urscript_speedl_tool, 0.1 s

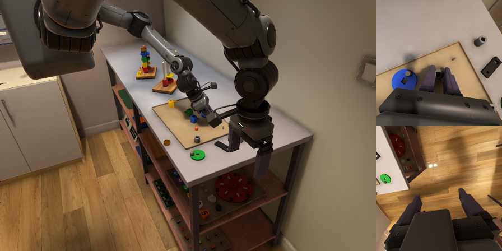R 128 427 474, 0 100 0, 43 0 -90, 94. L 94 649 997, 55 83 -6, -11 0 -99, 23. Base. Camera 686, -2 57 82, 100 3 0

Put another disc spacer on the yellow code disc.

speedl(in_tool([0.000, 0.000, 0.000, 0.00, 0.00, 0.00]), a=5) # right
rq_move(0) # right
speedl(in_tool([0.035, -0.022, -0.096, 0.00, 0.00, 0.00]), a=5) # left
rq_move(255) # left
set_base([0.000, 0.000, 0.00])
